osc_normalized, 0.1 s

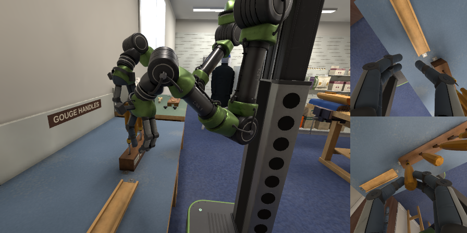R 512 205 1037, -2 -5 -100, -37 -93 6, 13, tips 0 -14 144, 12 16 146, -12 16 146. L 411 369 968, 5 7 -100, 83 -56 0, 27, tips 0 23 146, 12 -21 147, -12 -21 147. Base. Camera 272 802 1185, 8 -96 -28, -99 -10 4

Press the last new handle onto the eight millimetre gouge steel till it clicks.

[-0.001, 0.000, -0.012, 0.000, 0.000, 0.000, 0.99, 0.000, 0.000, 0.000, 0.000, 0.000, 0.000, 0.000, 0.000, 0.000, 0.000, 0.000, 0.000, 0.000, 0.000, 0.000, 0.57, 0.000, 0.000, 0.000, 0.000, 0.000, 0.000, 0.000, 0.000, 0.000, 0.000, 0.000, 0.000]
